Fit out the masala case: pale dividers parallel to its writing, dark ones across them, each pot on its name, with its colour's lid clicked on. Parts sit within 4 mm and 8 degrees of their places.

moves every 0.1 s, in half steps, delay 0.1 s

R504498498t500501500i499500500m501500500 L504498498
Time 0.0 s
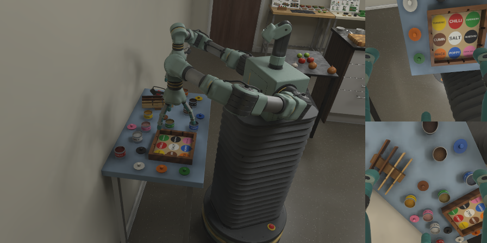C535 R497666602500600500529500404142t500418647i571541647m429541647e525633661 L496664489500600500471500596143t500582647i571459647m429459647e552614447

R498504501500482500500t500509500i492496500m508496500 L527498483
R493514504500452500500t500512500i490494500m510494500 L563498457
R484528509500424500500t500511500i491494500m509494500 L597498432
R478540510500408500500t500507499i491495499m509495499 L619498418
R473550512501402502500t500506500i491495500m509495500 L626498414
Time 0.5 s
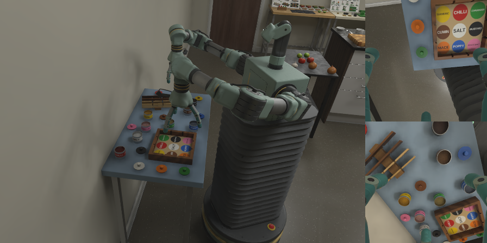C535 R495669603500600500551500414122t500431647i560534647m440534647e525634661 L504664483500600500471500596143t500582647i571459647m429459647e557614440

R467556515500400500500t500505500i491495500m509495500 L626498414
R467560518500400500500t500506500i490494500m510494500 L626498414
R465560519500400500500t500507500i490494500m510494500 L626498414
R467560518499400503500t500508500i490494500m510494500 L626498414
R466558516499400503500t500508500i490494500m510494500 L626498414
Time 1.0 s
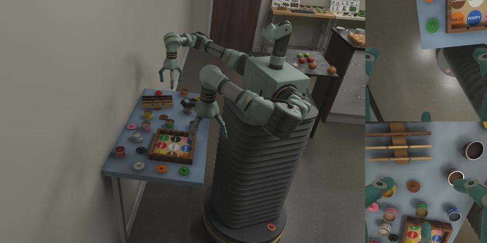C535 R488680606501600500593499464092t500441647i545526647m455526647e526637663 L528664466500600500471500596143t500582647i571459647m429459647e578616421

R466560516501400502500t500508500i490494500m510494500 L626498414
R466560516500400500500t500508500i490494500m510494500 L626498414
R465560519500400500500t500509500i489494500m511494500 L626500414
R467560518500398500500t500512500i489494500m511494500 L624500415
R467558518499398503500t500512500i489494500m511494500 L602500432
